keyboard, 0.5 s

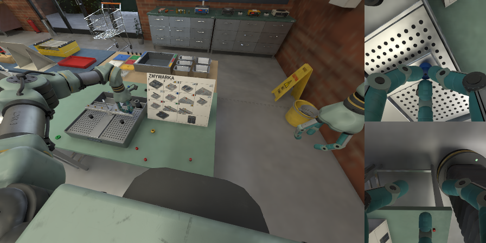R 450 370 225, 0 100 0, -66 0 -75, 48, tips 0 -32 147, 28 16 147, -28 16 147. L -327 535 526, 0 100 0, 98 0 -20, 9, tips 0 13 146, 10 -6 146, -11 -6 146. Base. Camera 660, 0 78 63, 100 0 0

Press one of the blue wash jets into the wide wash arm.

R> d1 s1 L> f18 s1 x9 thumb 0 -4 -2 index -5 3 -3 middle 6 3 -3
